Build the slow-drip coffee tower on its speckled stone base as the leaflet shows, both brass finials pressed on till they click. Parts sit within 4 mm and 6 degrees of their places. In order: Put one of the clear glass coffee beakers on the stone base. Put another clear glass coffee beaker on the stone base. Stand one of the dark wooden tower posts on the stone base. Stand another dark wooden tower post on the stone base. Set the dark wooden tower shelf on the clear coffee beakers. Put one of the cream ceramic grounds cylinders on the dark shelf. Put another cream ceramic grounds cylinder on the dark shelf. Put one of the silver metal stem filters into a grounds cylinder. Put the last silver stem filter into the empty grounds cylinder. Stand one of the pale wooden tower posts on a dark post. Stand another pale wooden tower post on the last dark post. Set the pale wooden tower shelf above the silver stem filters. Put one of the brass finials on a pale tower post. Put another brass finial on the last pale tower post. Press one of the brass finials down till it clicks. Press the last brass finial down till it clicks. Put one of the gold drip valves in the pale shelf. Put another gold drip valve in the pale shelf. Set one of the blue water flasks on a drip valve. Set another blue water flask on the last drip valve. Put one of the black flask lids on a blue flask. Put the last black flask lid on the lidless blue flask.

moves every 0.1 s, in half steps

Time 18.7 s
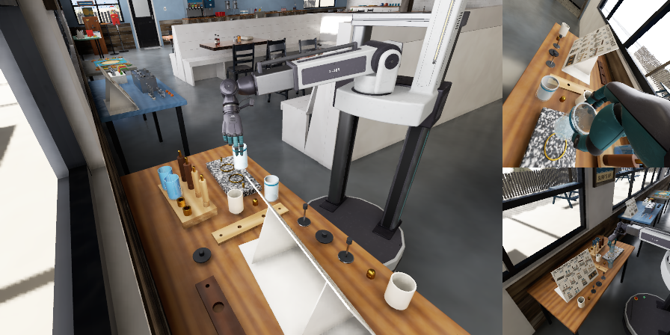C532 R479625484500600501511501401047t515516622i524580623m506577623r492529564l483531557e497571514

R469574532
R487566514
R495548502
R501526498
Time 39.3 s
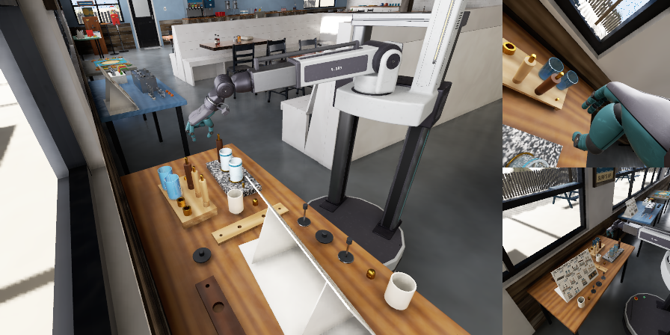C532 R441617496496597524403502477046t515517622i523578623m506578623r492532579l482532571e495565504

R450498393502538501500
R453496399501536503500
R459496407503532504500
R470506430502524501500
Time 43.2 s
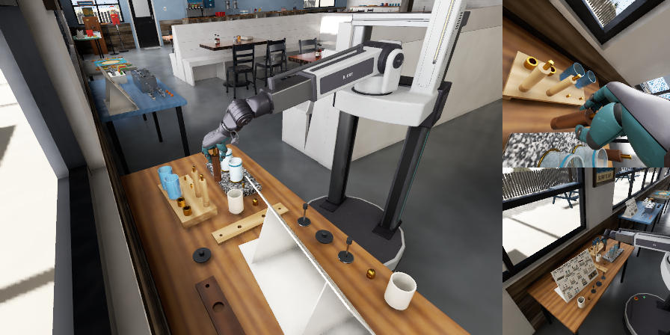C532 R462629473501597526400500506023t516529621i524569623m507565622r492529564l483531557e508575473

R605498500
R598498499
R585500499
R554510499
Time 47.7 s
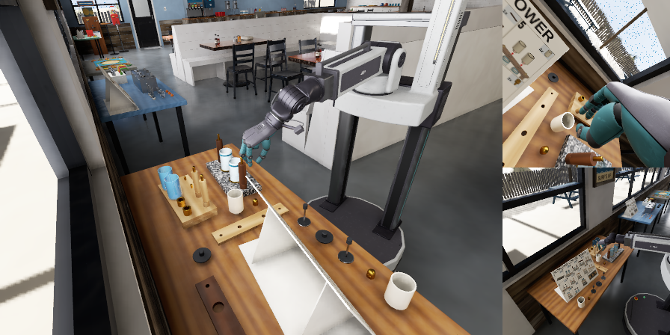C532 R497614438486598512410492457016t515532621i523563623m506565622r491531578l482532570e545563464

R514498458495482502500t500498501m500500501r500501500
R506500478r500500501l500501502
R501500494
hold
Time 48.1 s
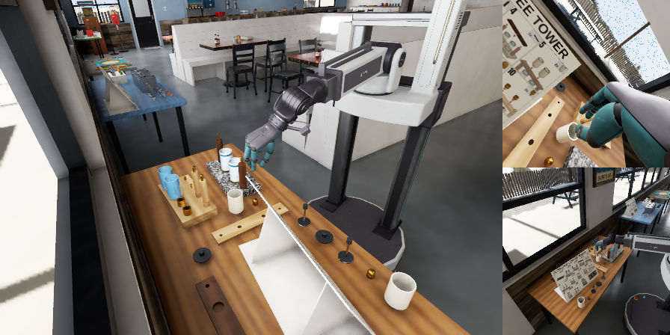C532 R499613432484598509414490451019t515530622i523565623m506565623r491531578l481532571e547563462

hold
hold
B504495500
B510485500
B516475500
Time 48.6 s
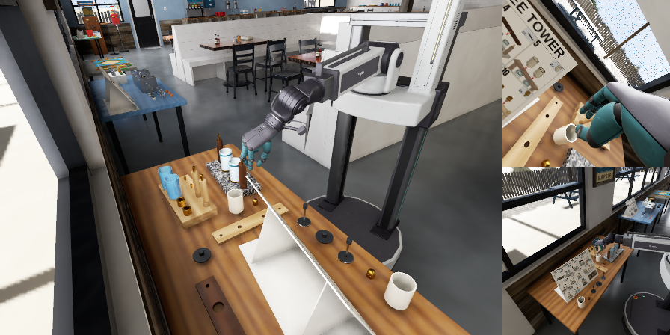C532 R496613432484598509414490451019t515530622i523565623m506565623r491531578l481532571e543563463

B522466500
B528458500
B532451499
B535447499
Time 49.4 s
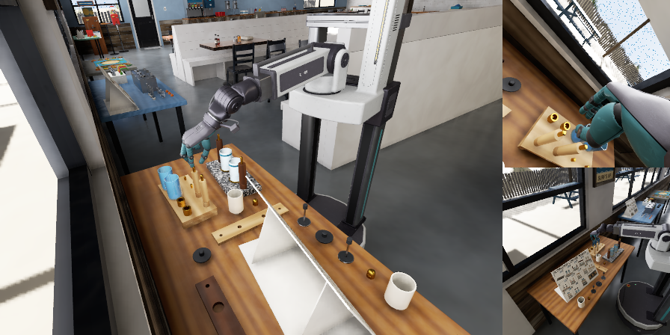C532 R445613442484598509413491451019t515530622i523565623m506565623r491531578l481532571e496563471

B527460500
B522468499
B515477499
B508488500
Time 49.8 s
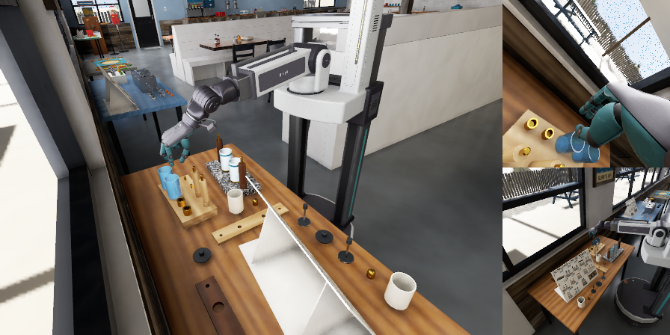C532 R430613445484598509413491451019t515530622i523565623m506565623r491531578l481532571e479563474

hold
R505498498
hold
hold
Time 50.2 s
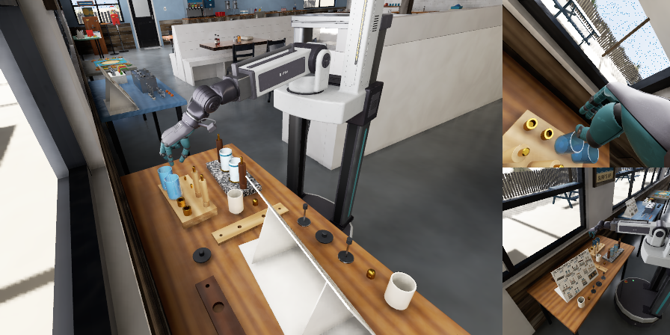C532 R430613445484598509413490451019t515530622i523565623m506565623r491531578l481532571e478563474

R499502497500498500500
R506512478497490501500
R517524457496480500500
R523534438495470502500
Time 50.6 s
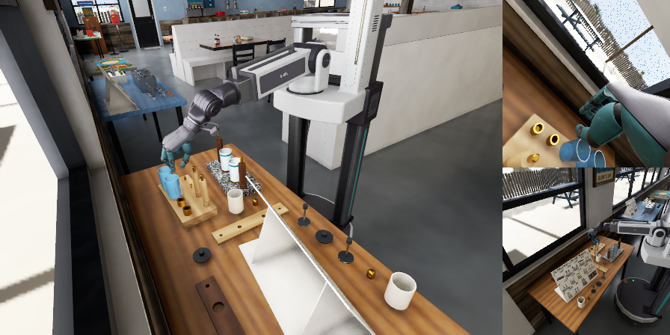C532 R433617439483598506419489443019t515530622i523565623m506565623r491531578l481532571e479566473

R528538429493464501500
R530540424493460501500
R529540423491460500500
R529542423491460500500
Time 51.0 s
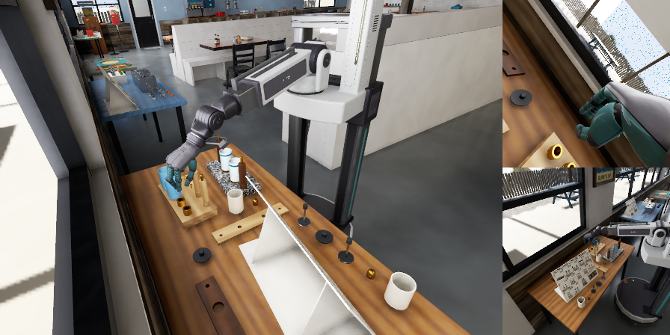C532 R438624424481598497435486425019t515530622i523565623m506565623r491531578l481532571e479574467

R528542425491462500500
R528542425489462499500
R529540423490460497500
R529542423491460496500
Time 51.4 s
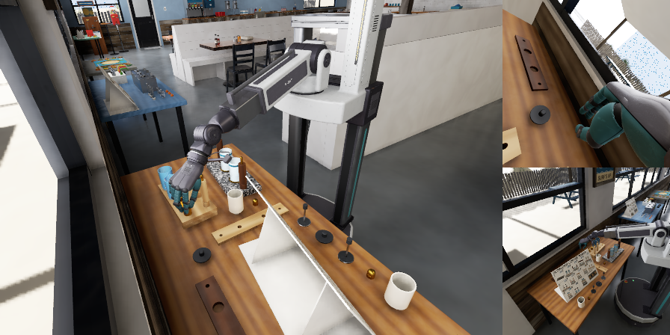C532 R445634405485598485462481410019t515530622i523565623m506565623r491531578l481532571e476583459

R527540422491460496500
R526542424491460496500
R528540425491460496500
R528540425491462496500
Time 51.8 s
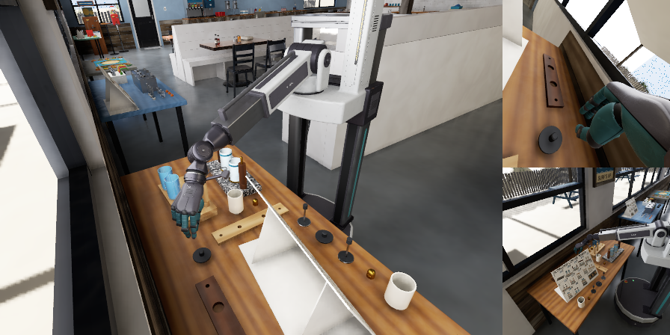C532 R451643389492597477489476404019t515530622i523565623m506565623r491531578l481532571e470592448

R529540423491462496500
R527540422492460494500
R526540424494460495500
R523538429494464495500
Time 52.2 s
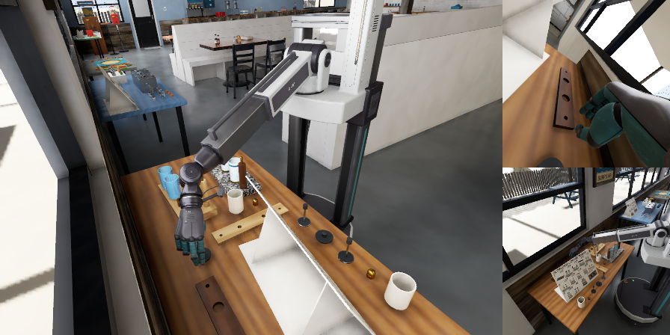C532 R457652372502596472515472405019t515530622i523565623m506565623r491531578l481532571e463602433

R522534437494468495500
R514532458495478496500
R506530478499490497500
R501518494499496497500
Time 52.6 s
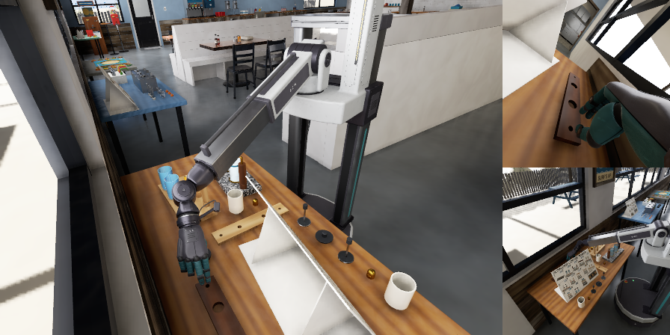C532 R460658364508595471527470409019t515530622i523565623m506565623r491531578l481532571e459609423

hold
hold
R499500502
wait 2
Rt504501500i501505500m500501500
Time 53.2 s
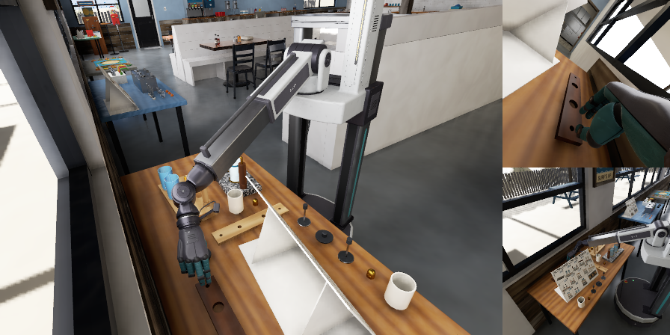C532 R460658364509595470527469409019t515530622i523565623m506565623r491531578l481532571e458610422

Rt527513497i502526499m500515503r499503505l500501502
Rt545531486i503553488m500545500r497522529l497508516
Rt545548471i502560477m499569485r493570537l488536531
Rt522555459i501546474m498565473r493596514l481573518
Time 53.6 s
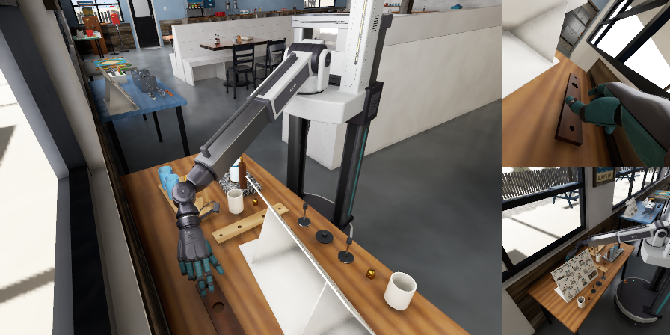C532 R460658364509595470527469409040t566566604i527623609m506621619r486574616l476553596e458610422

Rt495548462r495585486l482577493
Rt486528478l488552480
Rt492510493i499499501m499503497r499516487
Rt497493506i493478517m499483513r500497503l499503496
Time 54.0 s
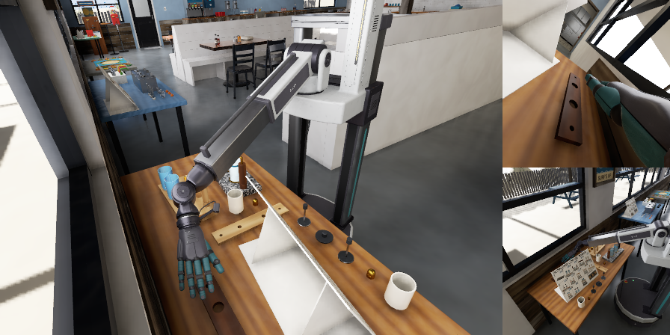C532 R460658364509595470527469409023t558603575i526635598m504646601r483639595l460619582e458610422

Rt495479512i490448526m499438523r501464521l501484513
Rt483466512i493427519m501407503r505415511l509446519
Rt467459502i498437506m502414477r507406484l517424499
Rt463457497i501460497r507432463l517434476
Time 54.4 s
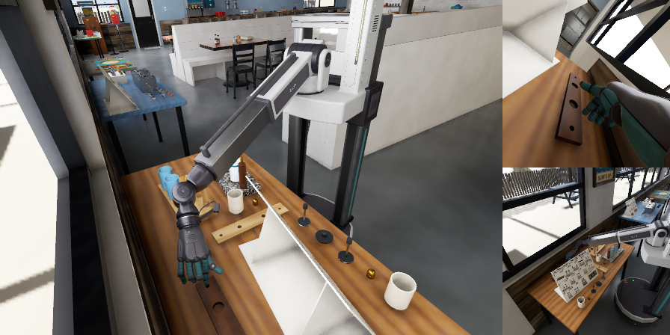C532 R460659364509595470527469409000t556589586i517567623m505557612r487560611l464567602e458610422

Rt468458496l517467473
Rt472460492i500493498
Rt473461491i499496499m501496493r501498494l503497493
R498510499t474460491i498496499m501497493l500498496
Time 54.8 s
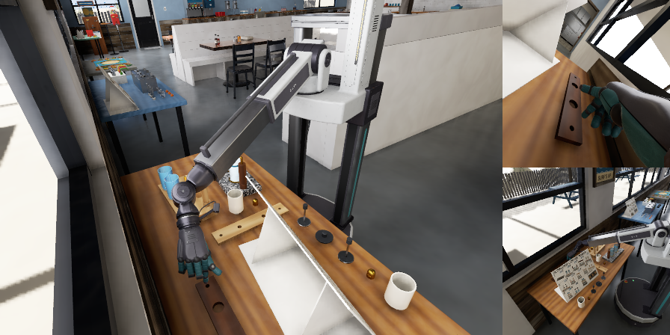C532 R460659364509595470527469409000t552587590i516560622m506538590r491532579l481533574e458610423

R498528499499500502500t474460490
R499538502t474459490i497494498
R499534502t476460491i497494498l501500499
R497526501t476460490i496494498
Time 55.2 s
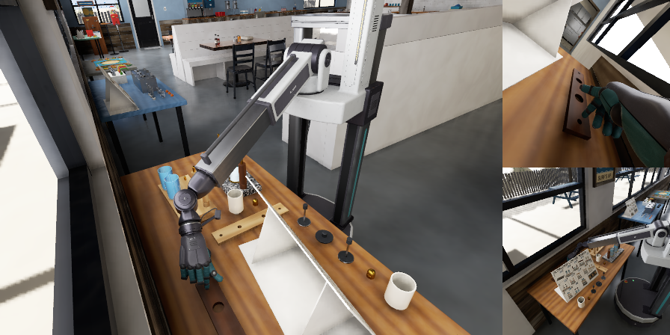C532 R460665364508595470527469409000t552587590i516560622m507537587r492531578l480532572e459616422

R497520501t478460491
R497512501t477458489i495494498l500500499
Rt477458489i495492497
R487510500t479459490l499500500
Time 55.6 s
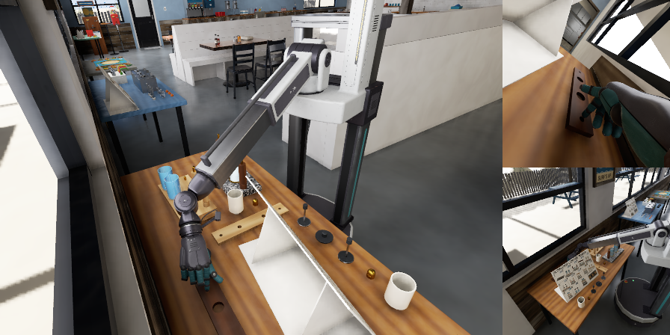C532 R460667365508595469527468409000t552587590i516562622m507537587r492531578l481532571e458618423

R466510506t479459490i495490497l501500500
R446510514t478457489i496487496l501500500
R439508521t479459490i496485496
R438508528t479459490l499500500
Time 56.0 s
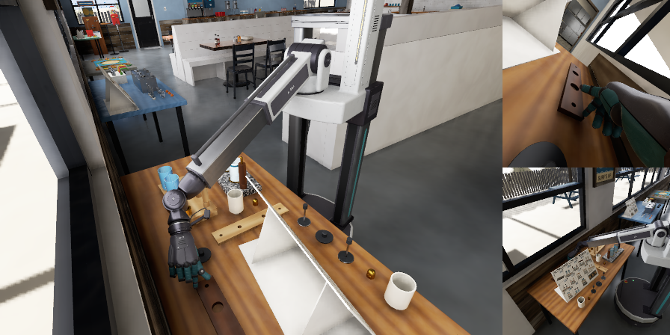C532 R452667367509595469527468409000t552587590i515564622m507537587r492531578l481532571e450619425

R441508534t478457489i497483495
R446502538t479459490i495489496
R449498542t479459490i494495498l501500500
R451498545t477457489i494497498
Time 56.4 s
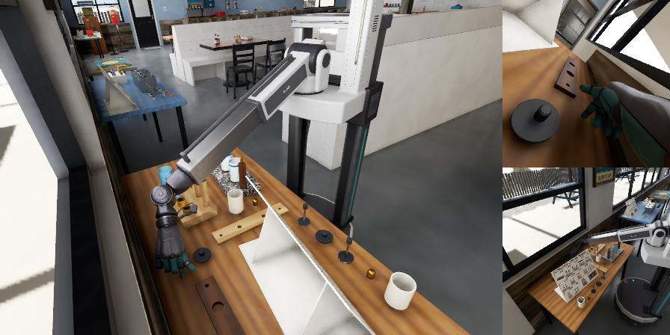C532 R439668377508595470527469409000t552587590i516559622m507537587r492531578l481532571e440619432

R455500547t478457489i494497498
R459500549t479459490i494495498l499500500
R458500551t479459490
R462500551t479459490
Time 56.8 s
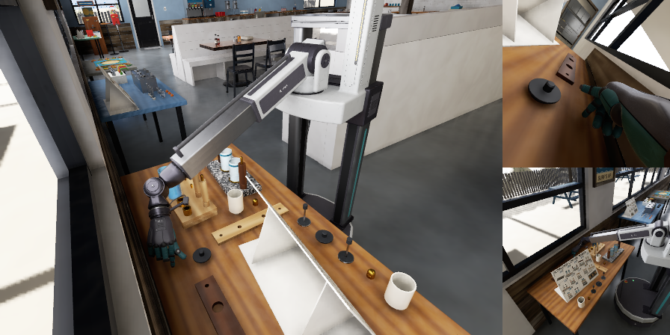C532 R430668387508595470527469409000t552587590i516562622m507537587r492531578l480532571e433619441

R463500553t479459490l501500500
R467500549t479458489
R474500541t479459490
R482500527t478457489l499500500
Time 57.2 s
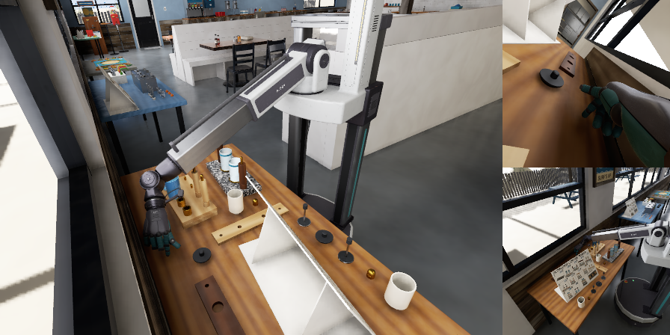C532 R424668397508595470527469409000t552587590i516561622m507537587r492531578l481532571e427619450

R492498512t479459490
R497488501t479459490
R498472499t478457489l501500500
R500458500t478457489
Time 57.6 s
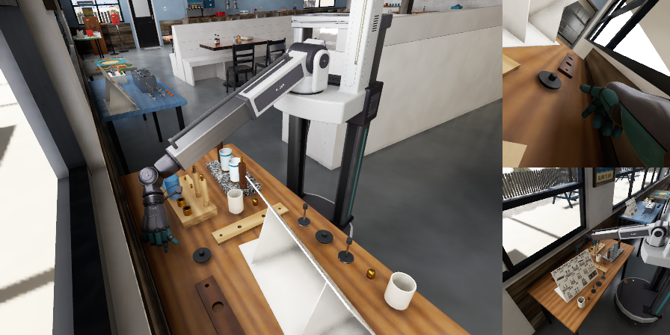C532 R423664398508595470527469409000t552587590i516561622m507537587r492531578l481532571e426617451

R500450500t479458490
R500458500t479459490l499500500
R500480500t478457489
Rt479458490
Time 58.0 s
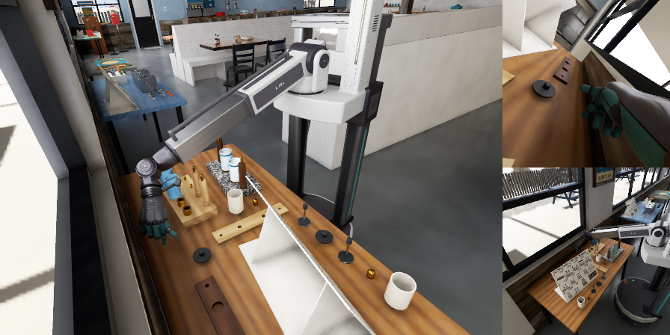C532 R424657398508595470527469409000t552587590i516560622m507537587r492531578l480532571e427610451

R498500499t479458489l501500500
Rt478457489
Rt479459490
Rt481462492i494495498l499500500
Rt481460498i494499499m499502504
Rt478451516i494516501m498512519l500500501
Rt476437527i497528500m498539534l501500500
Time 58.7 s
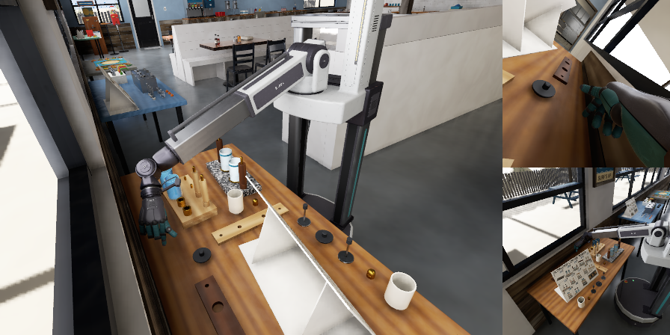C532 R423657398508595470527469409000t553587589i515566623m506539593r492531578l480532571e427610451

Rt471416533i499530498m500559531l502500500
Rt469404537m501554516l501500500
Rt466396538i501511498m501532503
Rt469399538m502514499l499500500
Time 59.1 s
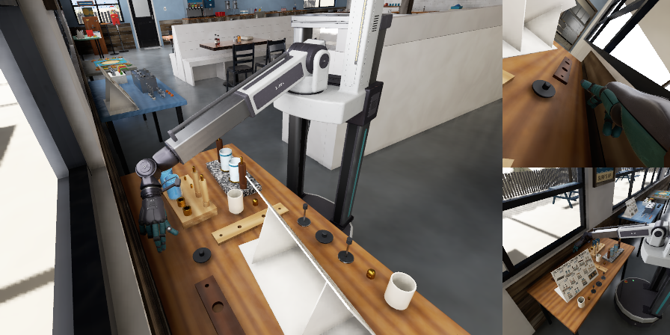C532 R423657398508595470527469409000t557590584i515596621m504600624r492531578l482532571e427610451

Rt470399537i499504498m502506499l500501500
Rt470400537i499503499l499500500
Rt466396536m502501500l501500500
Rt466396535l500499500
Rt466397535i499501499l501500500
Rt467397535i499502499
Rt467397535l500501500
Rt467395535i499502499
Rt467395535l499500500
Rt467397535l500500501
Rt467397535i499503499
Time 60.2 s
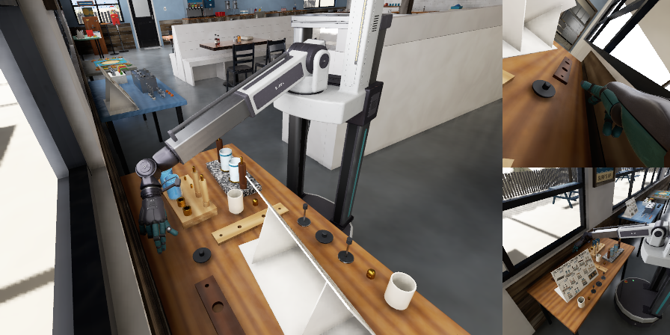C532 R423657398508595470527469409000t556590585i516601619m505606623r492532578l482533571e427610451

Rt467397536
Rt468395535
Rt468395535i500503499
Rt469397535
Rt469397535i500503498
Rt469398535i499503498
Rt469398535i499504498
Rt470398535i499499500
Rt466395534i499500500
